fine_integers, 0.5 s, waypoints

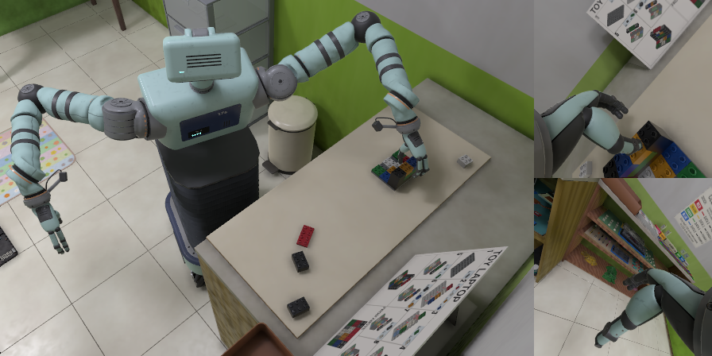R 264 -498 823, 0 0 -100, 100 0 0, 81, tips 13 -10 103, 18 89 104, 3 90 105. L 512 465 927, 2 -1 -100, -98 -22 -2, 47, tips 13 -10 104, 20 -69 105, 6 -69 105. Base. Camera 1049 -216 1892, -55 24 -80, 41 91 0
26396,-49827,82322,-22183,-22181,-12,8060,1260,-1034,10330,1784,8898,10428,339,8962,10528,51189,46523,92664,-24454,19573,-315,4669,1254,-964,10447,2034,-6883,10545,575,-6903,10507,0,0,0

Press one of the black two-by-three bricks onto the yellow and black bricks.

26399,-49823,82308,-22172,-22176,-15,8060,1258,-1031,10331,1785,8896,10429,337,8961,10529,59503,29300,90651,-23787,20534,-195,4712,1260,-953,10424,2036,-6904,10546,579,-6911,10502,7,-17,0
